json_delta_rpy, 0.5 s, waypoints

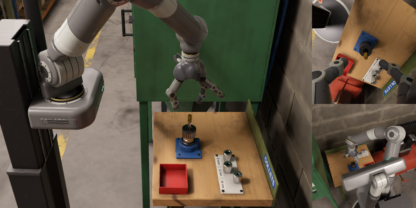R 476 113 226, 0 -2 -100, 89 45 -1, 74, tips 0 -50 176, 30 125 157, 0 47 178, -30 125 157. Camera 420 -1082 1028, -4 82 -56, 100 5 0

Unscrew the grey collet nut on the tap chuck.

{"arm": {"position": {"x": 7.5, "y": -8.3, "z": -4.6}, "rotation": {"roll": 1.0, "pitch": -0.1, "yaw": -5.9}, "thumb": {"thumb_x": 0.0, "thumb_y": -0.1, "thumb_z": -0.1}, "index": {"index_x": 0.0, "index_y": 0.1, "index_z": -0.1}, "middle": {"middle_x": 0.0, "middle_y": 0.7, "middle_z": -0.4}, "ring": {"ring_x": 0.0, "ring_y": -0.3, "ring_z": 0.4}}}
